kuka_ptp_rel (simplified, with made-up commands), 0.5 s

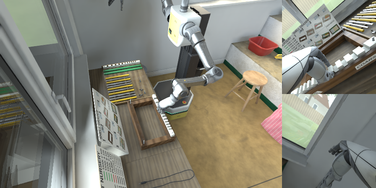R joints -13 128 30 111 -102 43 -115, 589 -352 493, 43 0 -90, 89 -15 43, 104, tips 9 -10 133, 25 112 135, 7 113 135, -11 113 131. L joints -14 62 17 101 65 -59 -2, 472 676 95, 2 2 -100, -100 -1 -2, 7, tips 16 -35 134, 17 -68 135, 7 -48 67, -11 -47 60. Torso joints 731. Base. Camera 846 1366 1101, -20 -66 -73, -96 28 0

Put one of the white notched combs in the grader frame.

L: PTP_REL {A1 0.08, A2 -0.08, A3 -0.15, A4 -0.24, A5 -0.01, A6 0.16, A7 -0.18}
L: GRIP(8.7)
L: SET_thumb({thumb_x -1.2, thumb_y 38.4, thumb_z 16.3})
L: SET_index({index_x -7.0, index_y -40.0, index_z 20.1})
